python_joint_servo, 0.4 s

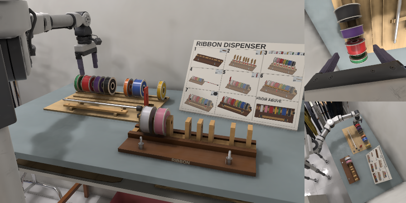R joints -54 97 95 50 81 86 86, 851 328 129, 7 -1 -100, -99 -14 -7, 104. Torso joints 607. Base. Camera -62 -500 383, 83 45 -33, 47 -88 -2
arm.servo_j([-0.944, 1.685, 1.662, 0.878, 1.411, 1.502, 1.501])
arm.gripper.move(0.104)
torso.move(0.607)
base.move(0.000, 0.000, 0.000)

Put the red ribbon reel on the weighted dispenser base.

arm.servo_j([-0.926, 1.656, 1.676, 0.839, 1.429, 1.473, 1.523])
